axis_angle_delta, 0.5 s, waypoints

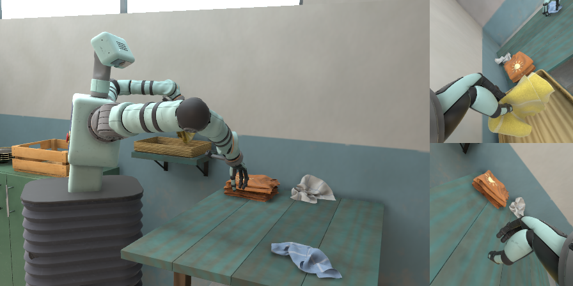R 499 -218 934, 0 0 -100, 83 55 0, 31, tips 13 18 105, 18 61 105, 3 61 106. L 477 361 1088, 0 -1 -100, -84 54 0, 1, tips 13 -26 105, 18 -39 105, 4 -39 105. Base. Camera -67 -1502 1324, 34 93 -16, 94 -34 3

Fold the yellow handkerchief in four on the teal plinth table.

right position: 0.0 0.0 0.0; rotation: 0.92 -0.40 0.05 0.1; gripper: 3.0; thumb: 0.0 0.0 0.0; index: 0.0 0.0 0.0; middle: 0.0 0.0 0.0
left position: 1.7 -4.8 1.9; rotation: 0.01 -0.04 1.00 7.1; gripper: 0.0; thumb: 0.1 -1.1 -0.3; index: -0.1 0.5 -0.2; middle: -0.1 0.3 -0.1
base: 0.0 0.0 0.0
